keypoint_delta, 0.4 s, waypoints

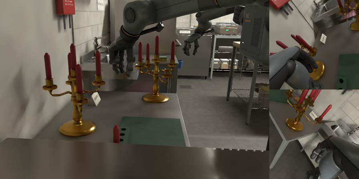R 383 255 1657, 0 100 1, -94 1 -35, 29, tips 17 24 123, 26 70 124, 6 70 124, -13 40 67. L -36 194 847, 0 100 2, 58 1 -81, 34, tips 17 -21 123, 26 -72 125, 6 -72 125, -13 -40 66. Base. Camera 1280, 0 30 95, 100 -1 0

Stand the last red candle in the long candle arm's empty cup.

R500500500504500502496500499t500500500i499499500m500499500r500500500 L481601378499500501504501494t500500500i500500500m500500500r500500500 B500500500
